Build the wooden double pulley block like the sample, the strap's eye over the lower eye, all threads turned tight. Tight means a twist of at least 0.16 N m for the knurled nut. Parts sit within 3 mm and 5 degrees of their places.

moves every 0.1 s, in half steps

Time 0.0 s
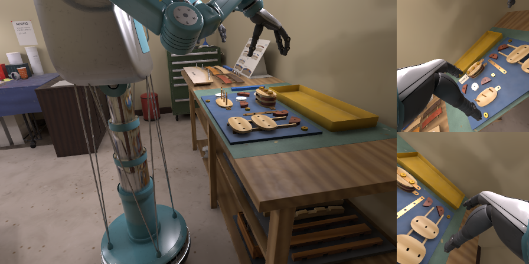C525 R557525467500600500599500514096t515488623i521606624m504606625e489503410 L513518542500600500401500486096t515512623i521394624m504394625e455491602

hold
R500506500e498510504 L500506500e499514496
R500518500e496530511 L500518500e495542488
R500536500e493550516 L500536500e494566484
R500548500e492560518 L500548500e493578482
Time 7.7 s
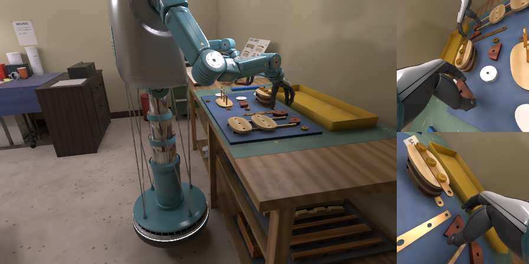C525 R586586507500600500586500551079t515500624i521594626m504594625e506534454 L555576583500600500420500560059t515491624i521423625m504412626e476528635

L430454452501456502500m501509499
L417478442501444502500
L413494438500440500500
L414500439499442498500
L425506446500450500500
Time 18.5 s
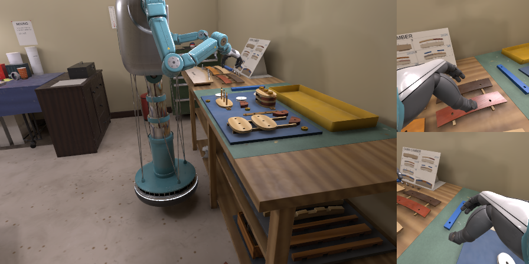C525 R542558611487582556597500522066t515507624i521587625m504588625e466544543 L538558704513582444402500478066t515494625i521413625m504412625e439525746

B507562486
B507558487
B506553488
B505548489
L500500497 B504542490
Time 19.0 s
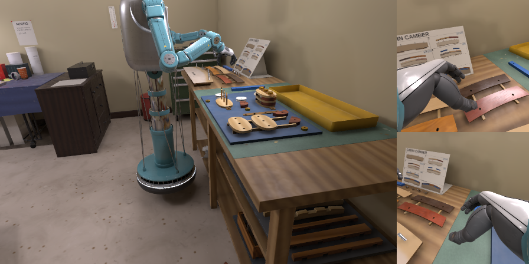C525 R537558637490582556598500518066t515507624i521587625m504588625e458544573 L538558730510582444402500483066t515494625i521413625m504412625e441525777

B504536492
B503529493
R500500497 B502521495
B501514497
hold
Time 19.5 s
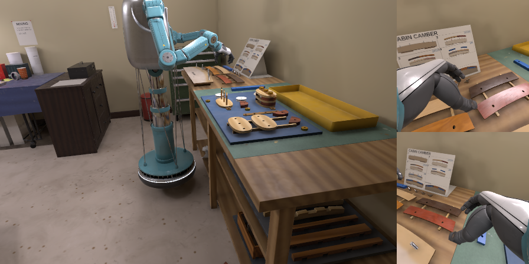C525 R535558649491582556599500515066t515507624i521587625m504588625e455544587 L539558742509582443401500485066t515494625i521413625m504412625e443525791

hold
hold
hold
hold
R510518515500502500500t500502500i500499500m500498500 L516518491500498500500i500502500m500502500
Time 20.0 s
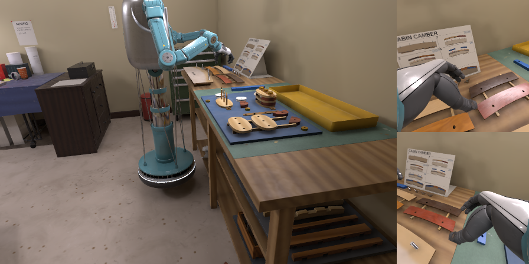C525 R535558649491582556599500515066t515507624i521587625m504588625e455544587 L539558742509582444401500485066t515494625i521413625m504412625e443525791

R520536530500504500500t500504500m500499500 L533536477500494500500t500498500m500501500
R531552542500506500500t500509500i500495500m500497500 L548552467500492500500t500491500i500507500m500503500
R536560551500506500500t500500501i500498500m500499500 L555560463500490500500t500499500i500501500m500501500
R536566551500506500500t500498500m500499500 L555564463500490500500t500493500i500505500m500504500
R531566545500506500500 L549566466500492500500t500503499i500497500m500500501
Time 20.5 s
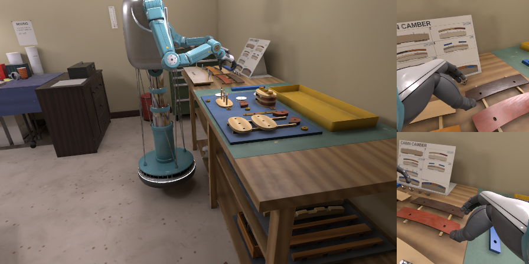C525 R543572660493582557599501511060t515510625i521584625m504586625e458548598 L551572734512582444402499478058t515489625i521417625m504415625e452532778

R523566533502506499500i500501500 L538568473502494499500
R517566523500504497500 L527568482502494499500t500504500m500499500
R508560512499502498500 L513560491
R503548503 L506550498
R500528500500502500500 L502530499
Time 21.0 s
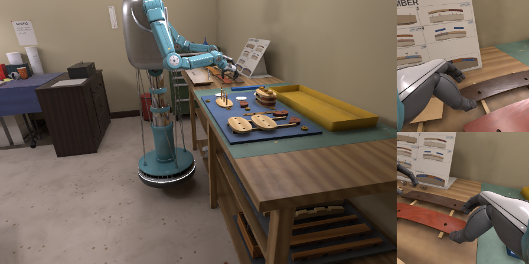C525 R547588666495582557600500508061t515509624i521585625m504586625e459549605 L558588730514582445403500475062t515492624i521415625m504415625e458535768

hold
hold
hold
hold
R501512502 L500512503
R500524503 L500524503
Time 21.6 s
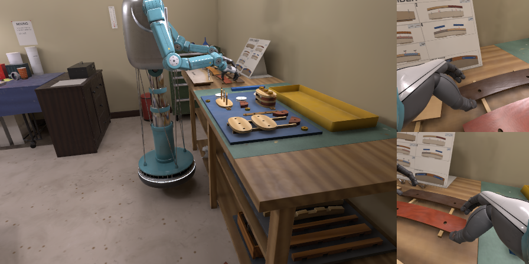C525 R547590666496582557600500507061t515509624i521585625m504586625e459549606 L558590730514582445403500475062t515492625i521415625m504415625e458536767

R500530503 L500530503
R498528501 L500528503500498500500
R498516501 L500516503
hold
R500502500 L500500500
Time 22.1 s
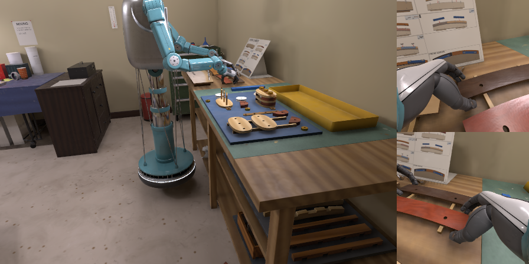C525 R547595666496582557600500507061t515509624i521585625m504586625e459549607 L557595730515582445403500474062t515492625i521415625m504415625e459536765

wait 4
L500500497
hold
hold
hold
Rt500506500i500495500m500494500 Lt500494500i500506500m500506500
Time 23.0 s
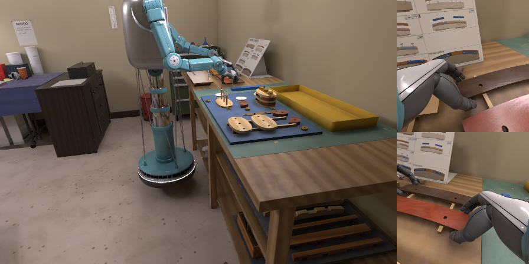C525 R547595666496582557600500507061t515509624i521585625m504586625e459549607 L558596730515582445403500474062t515492625i521415625m504415625e459536765

Rt500512500i500489500m500489500 Lt500489500i500512500m500511500
Rt500512500i500488500m500488500 Lt500488500i500512500m500512500
Rt500511500i500489500m500489500 Lt500489500i500510500m500510500
Rt501513498i500493499m500498499 Lt500494499i500503499m500501499
Rt502529493i500485496m500494497 Lt501478495i499512497m500505497
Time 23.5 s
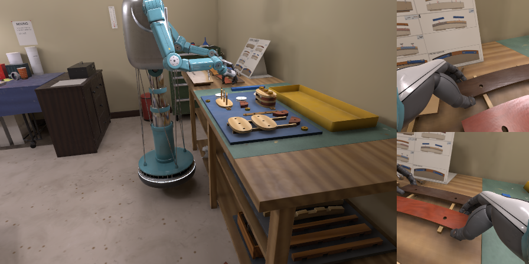C525 R547595666496582557600500507046t515515625i521576626m504576626e459549607 L558595730515582445403500474047t515486625i521424626m504425626e459536765

Rt503541487i499478494m500490496 Lt503463489i499521494m501510496
Rt503538487i499476493m500488496 Lt503460487i499525493m501513496
R500498500t504540486i499472492m500484495 Lt504460487i499528493m501516496
R500496500 L500496500i499528492
R500494500 L500494500
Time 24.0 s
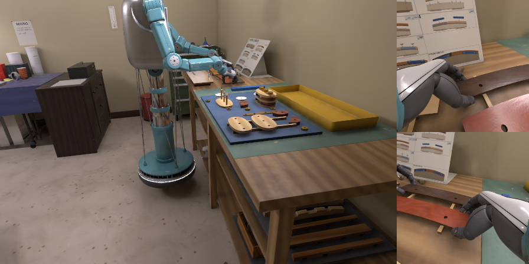C525 R547595666496582557600500507044t515518624i521577625m503577625e459549607 L558595730515582445403500474044t515483625i521425625m504425625e459536765

R500494500 L500494500
L500496500
R500498500
R500498500
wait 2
R500486500 L500486500t504461487i499526493m500514496
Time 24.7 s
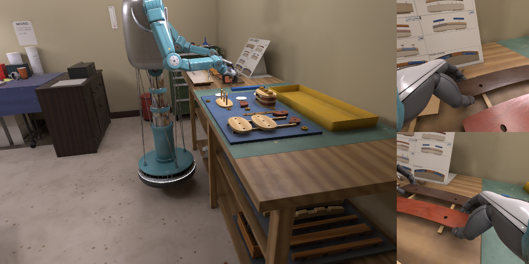C525 R547594666496582557600500507043t515518624i521577625m503577625e459549606 L558594730515582445403500474044t515483625i521425625m504425625e458536765

R500474500 L500474500
R500468500 L500468500
R500468500 L498468501
R500470500m502488497 L501468502t503463488m501511497
R500472500 L500472500
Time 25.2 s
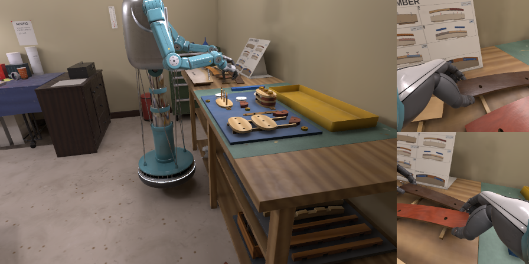C525 R547587666496582557600500507041t515519624i522577625m503573624e459549606 L557587730515582445404500474042t515483624i521424625m503428625e457536768

R502482499t504538487m502490497 L500482500t503465489i499526493m501509497
Rt504537488i498473493m501491498 Lt503466489i499525493m501507497
Rt504536488m501492498 Lt504467490
R500500500t504532490i498476494m501493498 Lt504468491i499524494
R497500500t503525494i499481496m501496499 L500496500m501507498
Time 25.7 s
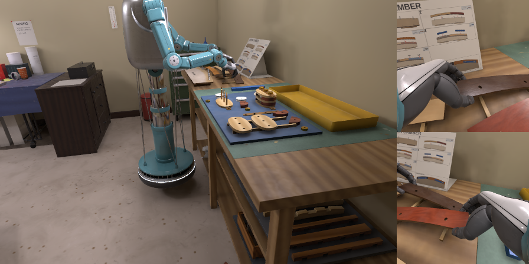C525 R547584666496582557600500507041t514519624i521577625m504573625e459549605 L558584730515582445403500474041t514482624i521424625m503428625e457535769

R492500499500502500500t503523495i499482497 L500480494504502502500
R484500500500506500500 L502460487508500501500i499525494
R482500500500508500500 L505438475513500502500
R482500500500508500500t504525494i499481496 L505424466515502503500e523484499
R489500499t504528493i498479495m501494498 L507418459518502503500e533480493
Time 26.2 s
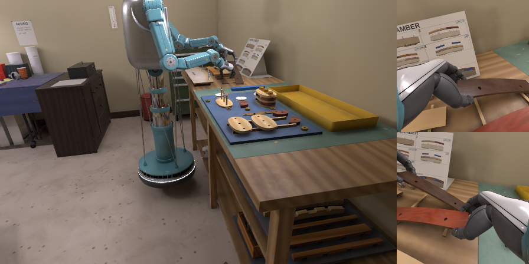C525 R543584666499582558600500502042t514518624i522577626m504573625e454550606 L558570725513587453403501475040t514482624i521423626m503430624e460534769

Ri498478495 L508420454518502503500e541478483
Rt504528492 L509422445518500503500t505469491m501503499e548476472
L509426440518500503500
L509430434518502503500
L511436430520502504500t506471492i499525494m500501500
